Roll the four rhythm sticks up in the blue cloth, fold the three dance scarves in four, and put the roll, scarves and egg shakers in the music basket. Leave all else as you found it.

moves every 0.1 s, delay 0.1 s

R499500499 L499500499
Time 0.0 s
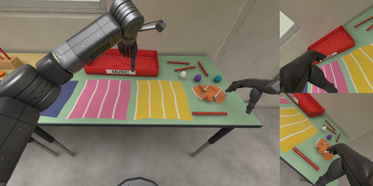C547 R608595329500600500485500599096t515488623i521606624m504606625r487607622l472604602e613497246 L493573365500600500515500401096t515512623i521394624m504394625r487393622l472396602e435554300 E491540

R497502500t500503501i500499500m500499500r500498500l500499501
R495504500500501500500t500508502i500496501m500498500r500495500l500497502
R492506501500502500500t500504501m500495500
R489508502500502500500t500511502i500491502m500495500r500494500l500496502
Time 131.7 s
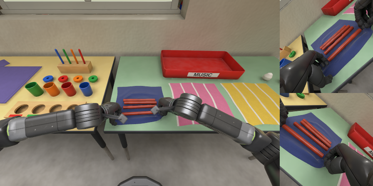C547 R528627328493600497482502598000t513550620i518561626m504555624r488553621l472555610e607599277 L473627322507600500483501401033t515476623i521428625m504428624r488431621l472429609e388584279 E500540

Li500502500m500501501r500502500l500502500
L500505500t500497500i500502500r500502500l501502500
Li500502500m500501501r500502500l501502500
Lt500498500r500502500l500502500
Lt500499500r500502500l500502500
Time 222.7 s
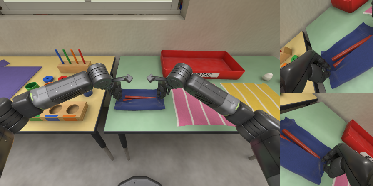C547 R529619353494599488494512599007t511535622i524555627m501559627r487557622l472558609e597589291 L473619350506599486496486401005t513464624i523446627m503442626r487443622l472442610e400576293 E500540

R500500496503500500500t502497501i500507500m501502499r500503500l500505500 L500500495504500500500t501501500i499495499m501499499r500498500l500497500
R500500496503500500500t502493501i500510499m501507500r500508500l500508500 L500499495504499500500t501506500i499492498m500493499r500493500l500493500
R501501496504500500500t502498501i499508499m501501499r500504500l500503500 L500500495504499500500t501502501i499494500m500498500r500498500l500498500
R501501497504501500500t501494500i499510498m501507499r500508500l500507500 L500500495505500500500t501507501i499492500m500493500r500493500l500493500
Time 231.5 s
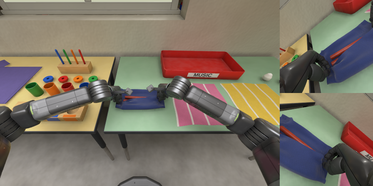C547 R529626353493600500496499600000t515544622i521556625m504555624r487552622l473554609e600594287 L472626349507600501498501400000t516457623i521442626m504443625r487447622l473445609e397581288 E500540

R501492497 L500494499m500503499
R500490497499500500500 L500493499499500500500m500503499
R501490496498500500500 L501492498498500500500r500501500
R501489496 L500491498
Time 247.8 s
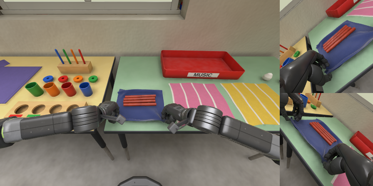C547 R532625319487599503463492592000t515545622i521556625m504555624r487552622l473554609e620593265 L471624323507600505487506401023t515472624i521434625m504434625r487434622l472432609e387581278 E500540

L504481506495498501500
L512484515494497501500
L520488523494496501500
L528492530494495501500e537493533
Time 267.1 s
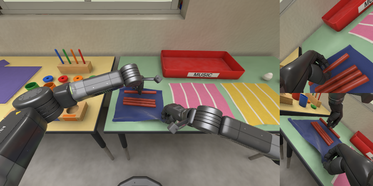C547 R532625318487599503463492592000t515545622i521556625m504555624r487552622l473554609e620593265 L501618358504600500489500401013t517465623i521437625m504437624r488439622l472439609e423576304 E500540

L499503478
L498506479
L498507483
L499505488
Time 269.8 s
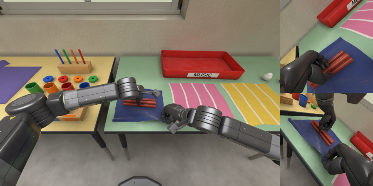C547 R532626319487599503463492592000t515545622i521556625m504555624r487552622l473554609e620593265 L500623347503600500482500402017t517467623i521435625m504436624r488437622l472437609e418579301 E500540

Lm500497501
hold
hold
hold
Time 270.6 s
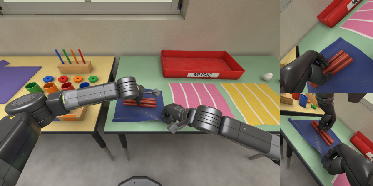C547 R532626318487599503463492592000t515545622i521556625m504555624r487552622l473554609e620593265 L500621347503600500482500402021t516469623i521433625m504432625r488435622l472434609e418578301 E500540

L500487499t499505500i500499500r500495500l500494500
L498487498499500500500t499505501
L495488495499499499500t499506501i500497500m500498501r500496500l500495500
L484490488500498499500
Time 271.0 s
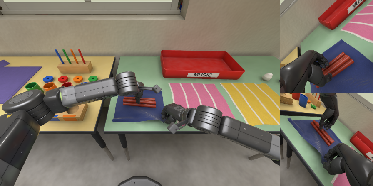C547 R532626318487599503463492592000t515545622i521556625m504555624r487552622l473554609e620593265 L500617346503600499482500402027t516473624i521432625m504431625r488430622l472429609e417577302 E500540

L473492479500497499500t499504500i500497500m500497500l500497500
L464494473m500498500r500498499e464496484
L461496470499497499500t500502500e461495480
L464499470500497499500t500502500i500498500m500498500l500498500
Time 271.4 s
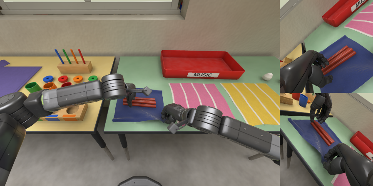C547 R532625318487599503463492592000t515545622i521556625m504555624r487552622l473554609e620593265 L487613336505600499486500401034t515478624i521429625m504428625r488428621l472426609e404575295 E500540

L468503472500496499500t500502500r500498500
L472507475500496499500t500502500
L476510478500496499500i500499500m500499500l501499500
L481510481500497500500t500501500
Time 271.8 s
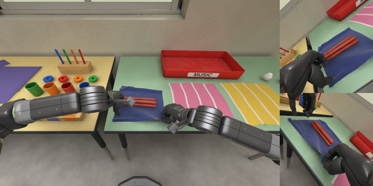C547 R532625318487599503463492592000t515545622i521556625m504555624r487552622l473554609e620593265 L477614327507600500491501400038t515480624i521427625m504427625r488426621l472425609e394576288 E500540

L486509485499498500500
L492505492
hold
hold
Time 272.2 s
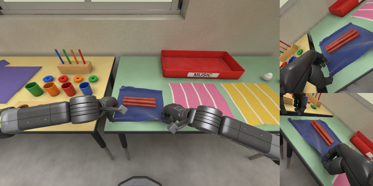C547 R532625318487599503463492592000t515545622i521556625m504555624r487552622l473554609e620593265 L472617322507600500494500400039t515480624i522426625m504426625r488426621l473424609e389577283 E500540

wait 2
L501504499501499500500
L501508499r500501500l500501500
L502511498500498501500t500495500i499503500m500501500
L502512498500497502500t500498500i499502500m500502500
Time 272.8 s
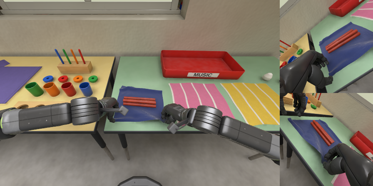C547 R532625318487599503463492592000t515545622i521556625m504555624r487552622l473554609e620593265 L472619322507600501495501400039t515480624i522426625m504426625r488426621l473424609e389578283 E500540

L501513498t500497500i500502500m500501500r500501500l500501500
L500513499t500501500i500499500m500501500
L500512499i500499500
L500510499e500502499
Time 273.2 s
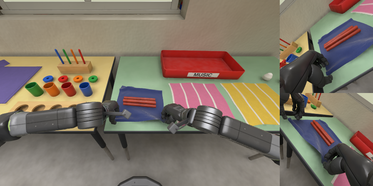C547 R532625318487599503463492592000t515545622i521556625m504555624r487552622l473554609e620593265 L472623321505600501497501400034t515477624i521428625m504428625r488427621l473425609e390581283 E500540

L500508499e500500499
L500505500501500500500
L500503500
hold
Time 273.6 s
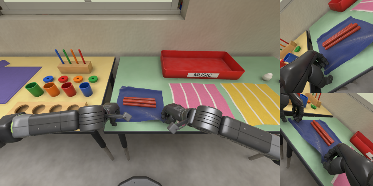C547 R532626319487599503463492592000t515545622i521556625m504555624r487552622l473554609e620593265 L472627322505600501497501400035t515478624i521428625m504428625r488427621l473425609e391582283 E500540

hold
Lt500498500i500502500m500502500r500502500l500502500
Lt500496500i500503500m500501500
Lt500499500i500502500m500502500l500501500
Lt500497500i500502500r500506500l500505500
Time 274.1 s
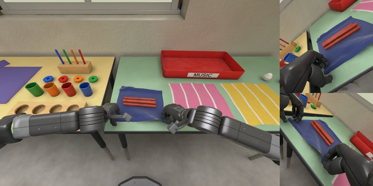C547 R532626319487599503463492592000t515545622i521556625m504555624r487552622l473554609e620593265 L472627322505600501497501400031t515476624i521430625m504429625r488429621l473427609e391582282 E500540

Lt500499500i500502500m500502500r500502500l500502500
L500501500t500497500m501500500r500505500l500506500
Lt500499500i500502500m500502500r500501500l500501500
L500501500t500498500m500501500
Lt500495499i500503499m500502500
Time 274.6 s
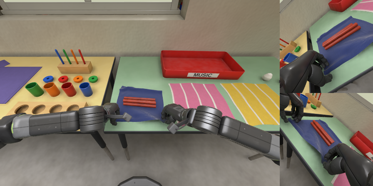C547 R532626319487599503463492592000t515545622i521556625m504555624r487552622l473554609e620593265 L472627322505600501497501400027t515474624i521432625m504431625r488434621l473432610e391582282 E500540

Lt500499500i500501500m500499500
L500500500t500496499i500503499m500501500r500501500l500502500
Lt500500501i500501500m500502500
Lt500499500i501500500m500501500
L500501500t500497499i500501500m500501500
Lt500501500i500499500
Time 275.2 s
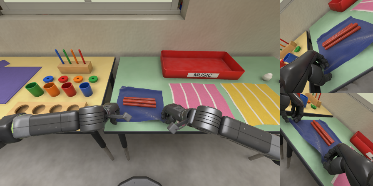C547 R532626319487599503463492592000t515545622i521556625m504555624r487552622l473554609e620593265 L472627322505600501497501400021t515470624i521435625m504433625r488435621l472433610e391582283 E500540

Lt500497500i500501500m500501500
Lt500497500i500501500
hold
Lt500501500i500502500m500504500r500502500l500502500
Lt500499500i500501500m500501500
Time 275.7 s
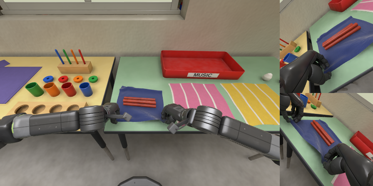C547 R532626319487599503463492592000t515545622i521556625m504555624r487552622l473554609e620593265 L472627322505600501497501400016t515466624i521436625m504434625r488435621l472433610e391582283 E500540

Lt500502501m500501501
L500500500t500500501m500499500
Lt500497500i500501500m500501500r500502500l500502500
Lt500499500i500503501m500504500
L500501500t500497499i500501500m500502500r500505500l500504500
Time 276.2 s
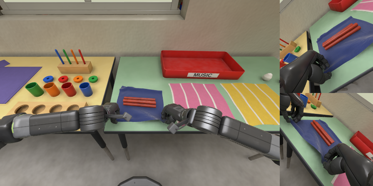C547 R532626319487599503463492592000t515545622i521556625m504555624r487552622l473554609e620593265 L472627322505600501497501400015t515466624i521437625m504436625r488437621l472436610e391582283 E500540

Lt500501500m500502500r500501500l500501500
Li500501500m500501500
hold
Lm500501500
hold
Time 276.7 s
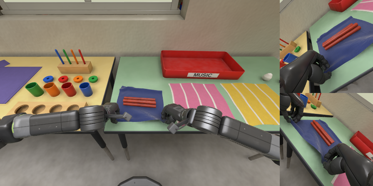C547 R532626319487599503463492592000t515545622i521556625m504555624r487552622l473554609e620593265 L472627322505600501497501400012t515466624i521439625m504439625r488439621l472437610e391582283 E500540

hold
Lt500499500i500502500m500501500r500502500l500501500
Lt500494499i500504499m500502499
Lt500499500i500501500m500501500r500503500l500503500
L500500500t500496499i500502499m500502499r500506500l500506500
Lt500493498i500504499m500502500l500506500
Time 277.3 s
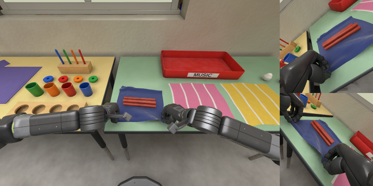C547 R532626319487599503463492592000t515545622i521556625m504555624r487552622l473554609e620593265 L472627322505600501497501400007t515463624i521442625m504441625r488441621l472438610e391582283 E500540

Lt501489497i500506498m500503499
L500501500
Lt501494498i500505499m500503499r500502500l500502500
L500501500
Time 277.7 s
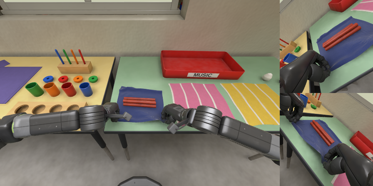C547 R532626319487599503463492592000t515545622i521556625m504555624r487552622l473554609e620593265 L472627322505600501497501400000t516458622i521444624m504443624r488446621l472444610e391582283 E500540

Lt500494498
Li499506498m500502500r500501500l501501500
Lt501493498r500501500
Ll500501500
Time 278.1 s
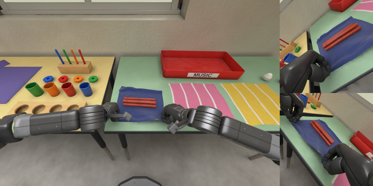C547 R532626319487599503463492592000t515545622i521556625m504555624r487552622l473554609e620593265 L472627322505600501497501400000t515458623i521445625m504446624r488448621l473446610e391582283 E500540

Lr500501500
Li499507498r500501500l500501500
Lm500502500
Lr500501500
Lt501492497l500501500
Li500507497r500501500
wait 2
R500496501499501499500 L500497501
R500491502499503499500 L500492503499500499500
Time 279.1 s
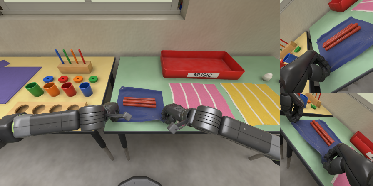C547 R532626319488599503463493592000t515545622i521556625m504555624r487552622l473554609e620593265 L472627322505600501497501400000t515457623i521445625m504447625r488450621l472448610e391582283 E500540

R500487504499504499500 L500487505
R500486505498505498500 L500485507499501499500
R500484507497506498500 L500485508m500502499
R501484509497506498500 L500484510499501499500
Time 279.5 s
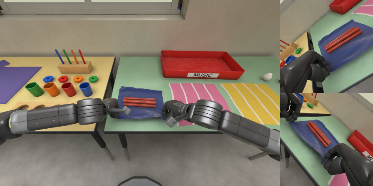C547 R532620320490599501468496595000t515545622i521556625m504555624r487552622l473554609e618592269 L472621325506600500496500400000t515457623i521445625m504447625r488450621l472448610e391579284 E500540

R501485511497506499500 L501484512498501499500
R501486512498506499500 L501484514498501500500
R500486514498506499500 L501486515498501500500
R500488514498506499500 L501487515499501500500
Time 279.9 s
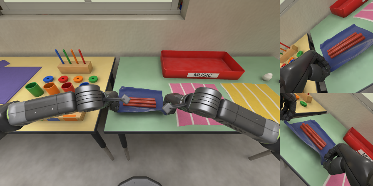C547 R533613326492600498477500597000t515545622i521556625m504555624r487552622l473554609e613590277 L473614331507600497495497400000t515457623i521445625m504447625r488450621l472448610e392575286 E500540

R500490515497506500500 L501490516498501500500e504490507
R501492516497507500500 L501491517498502500500
R501494518497507499500 L501492519498502500500
R501494518497506499500 L501493519498502500500
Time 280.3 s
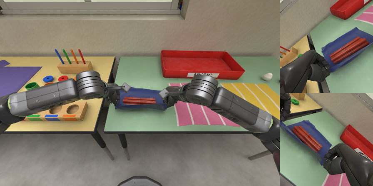C547 R533610331492600495485504599000t515545622i521556625m504555624r487552622l473554609e610589281 L473610337507600494493495400000t515457623i521445625m504447625r488450621l472448610e393572288 E500540

R501496519497506499500 L500495520498502500500
R501497519497506500500 L501497520498502500500
R501500519497505500500 L501499520498501501500
R501502519497505500500 L501502519497501501500
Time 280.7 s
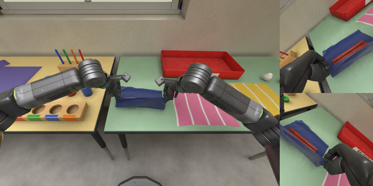C547 R533608339492599491494509599000t515545622i521556625m504555624r487552622l473554609e606587286 L473609345506599491490491401000t515457623i521445625m504447624r488450621l472448610e396571291 E500540

R501504518497504500500 L501504517497501500500
R500506515498504500500 L500506516498501500500
R501506512499503500500 L501506512498501500500
R501505509499502500500 L501505509
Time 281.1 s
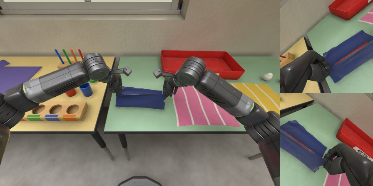C547 R534610347491599487500513599000t515545622i521556625m504555624r487552622l473554609e601587289 L474610352506599486489487402000t515457623i521445625m504447624r488450621l472448610e401571294 E500540

L500503504
R500501501
hold
hold
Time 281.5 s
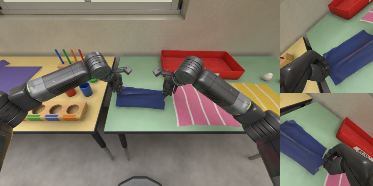C547 R534611348491599486500514599000t515545622i521556625m504555624r487552622l473554609e601587290 L474611354506599485489486402000t515457623i521445625m504447624r488450621l472448610e401571295 E500540

hold
R500501502500501500500 L500502501
R500502504 L501503503
R500503507499501500500 L501504505499500501500
R501504508 L500504506
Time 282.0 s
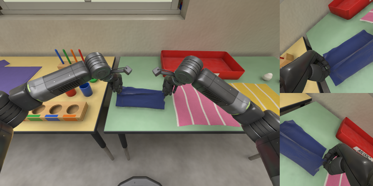C547 R534611349491599486501514599000t515545622i521556625m504555624r487552622l473554609e600587290 L474612354506599486489486402000t515457623i521445625m504447624r488450621l472448610e402571295 E500540

R500505508 L500505506499500500500
R500506508500501500500 L500506506
R500507508 L500507505
R501508507499501500500 L500508505
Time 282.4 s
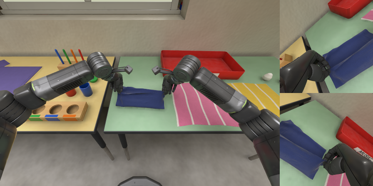C547 R534613353491598485502515599000t515545622i521556625m504555624r487552622l473554609e598588291 L474614357505599484489485402000t515457623i521445625m504447624r488450621l472448610e404572296 E500540

R500509506500501500500e498499502 L500508505
R500509505 L500508505
R500509505501501500500 L500509504t501492497e502500501
R500511504501501500500 L500510503501500500500
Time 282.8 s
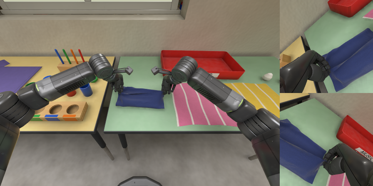C547 R534616356491598485503515599000t515545622i521556625m504555624r487552622l473554609e598587291 L474617359505599484489485402000t515457623i521445625m504447624r488450621l472448610e405573296 E500540

R500511502502501500500 L500510502502500500500
R500511500502501500500 L500511500502500500500
R500510499502501500500 L500510499502500500500
R500509499503500500500 L500509499502500500500
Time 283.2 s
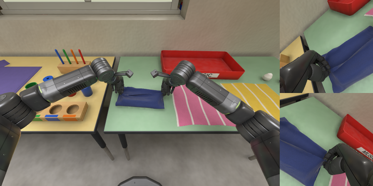C547 R534621357491599487505514599000t515545622i521556625m504555624r487552622l473554609e597590291 L474621361505599486489486402000t515457623i521445625m504447624r488450621l472448610e405575296 E500540

R500508499 L499507499502500500500
R500506499 L500506499502500499500
R500503499501500500500
hold
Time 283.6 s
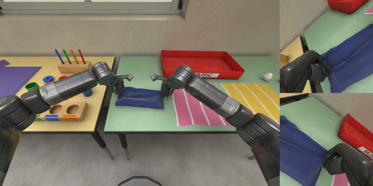C547 R534624357491599489505511599000t515545622i521556625m504555624r487552622l473554609e598591289 L474624361506599488489489401000t515457623i521445625m504447624r488450621l472448610e404576295 E500540

hold
hold
R500501500t501505499 L499500500i499507498
R500501501t501499500i500498499m500501500r500503500l499503500 L500500501501500501500t501497499i500504499m500499500r500497500l500497500
R500501502t500493502i500501500m500504501r500506500l499506500 L500501502t500505501i500498500m500495501r500492500l500493500
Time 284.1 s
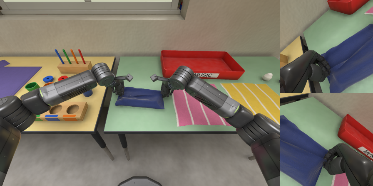C547 R534624357491599490505511599000t515545622i521556625m504555624r487552622l473554609e598592289 L474624361506599488488489401000t515457623i521445625m504447624r488450621l472448610e404577295 E500540

R500501502501500499500t500489502i500503500m500504501r500507500l500507500 L500501502501500500500t500507502i500497500r500491500l500494500
R500501502t500487502i500506501m500506501r500508500l500507500 L500501502t500512502i500492500m500492501r500491500l500493500
R500501502501500500500t500493501i500504500m500503500r500504500 L500500502501500500500t500506501i500496500m500497500r500496500
Rt500493500i500506500m500506500r500506500l500506500 L501500502t500508500i500493500m500494500r500493500l501493500
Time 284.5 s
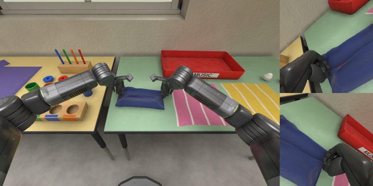C547 R534625358491599490505510599009t515535624i521559625m504559625r487559622l472561609e597591289 L474624362505599490489490401007t515464624i521442625m504442625r488441621l472441610e405577295 E500540

R500501501501500500500m500504500 L500500501t500504500i500496500l500493500
R500500501t500497500
L500500500
hold
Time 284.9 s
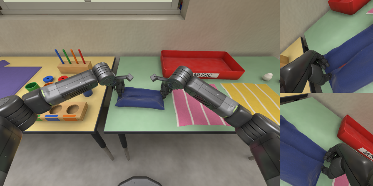C547 R534625359491599491505509599021t515529624i521565625m504565625r487565622l472567609e597592290 L474624363505599490489491401020t515471625i521435625m504436625r488435621l472433610e405577295 E500540

hold
hold
R500500500501500500500 L500500500502500500500m500499500
R500498503502500500500t500499500i500501500m500501500r500501500l500501500 L500499503t500501500i500499500r500499500l500499500
R500495505503500500500 L500496506503499499500
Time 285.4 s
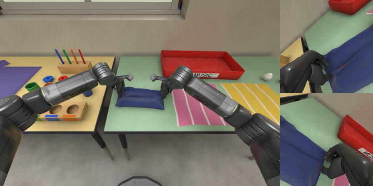C547 R534625360491599492505508600021t515529624i521565625m504565625r487565622l472567609e597592290 L474624363505599492489492401021t515471625i521435625m504435625r488434621l472433610e405577295 E500540

R499492508503500500500t500497500i500503500m500503500r500503500l500503500 L500492508503499499500t500502500i500498500m500498500r500498500l500498500
R498487509504500500500t500496500i500503500m500504500r500504500l500504500 L501487509504500499500t500504500i500496500m500496500r500497500l500496500
R496483510504500500500 L501483511504500499500t500502500i500498500m500498500r500498500l500498500
R494483512504500500500t500495500i500505500m500505500r500505500l500505500 L501484514504500499500t500506500i500494500m500494500r500494500l500494500
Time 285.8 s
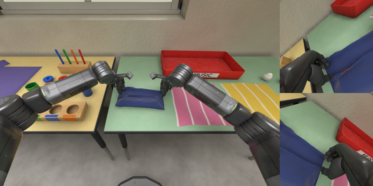C547 R534622363491600496505505600026t515526624i521568625m504567625r487568622l472570609e596591291 L474621367506600495489496401025t515473625i521433625m504433625r488433621l472431610e405576296 E500540

R493488514503501500500t500497500i500503500m500503500r500503500l500503500 L502488516504500500500t500502500i500499500m500498500r500498500l500499500
R493493513503501500500t500495500i500505500m500504500r500504500l500505500 L502493514t500506500i500495500m500495500r500495500l500495500
R494497510502501500500m500503500r500503500 L502496511502500500500
L501499505
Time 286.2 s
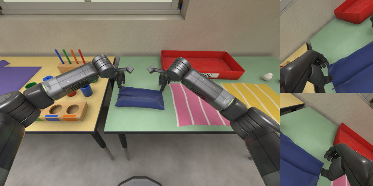C547 R531616368491600500506500600035t515522624i521572625m504572625r487572622l472574609e593588294 L475616373507600500489500401033t515477625i521429625m504429626r488428621l472427610e408574298 E500540

hold
R500500499
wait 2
R499504499 L500504500m500499500r500499500
R499508498i500501500m500501500r500501500 L501508500500499500500t500501500i500499500l500499500
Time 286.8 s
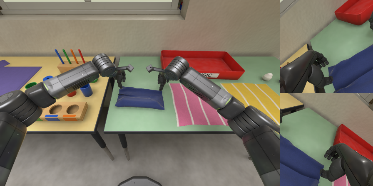C547 R530616370491600501506499600040t515519624i521574625m504574625r487575622l472577609e592589294 L475616374507600501489501401039t515480625i521426625m504426626r488426621l472424610e409574298 E500540

R499512498 L502512500500498500500e502502501
R498514498t500499500l500501500 L502514501500498500500i500499500m500499500r500499500
R499515498 L501514501
R499513498 L501514500500499500500
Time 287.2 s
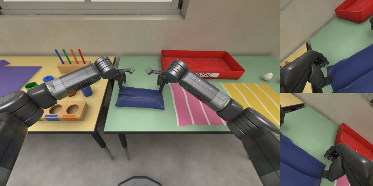C547 R529621369491600501506499600041t514519624i521575625m504575625r487576622l472577609e591591293 L476620375507600501491501400041t515481625i521425625m504425626r488425621l472423610e410576298 E500540

R500512499e501502498 L501512499500499500500
R500511499 L500511499
R500509499 L500509499
R500506499 L500507499
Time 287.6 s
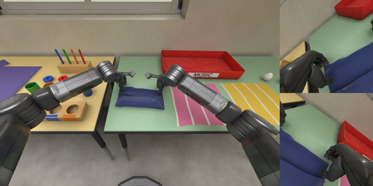C547 R529625369491600501506499600041t514519624i521575625m504575625r487576622l472578609e591592293 L476625375507600500492501400041t515481625i521425625m504425626r488424621l472423610e410578298 E500540

R500503499
hold
hold
hold
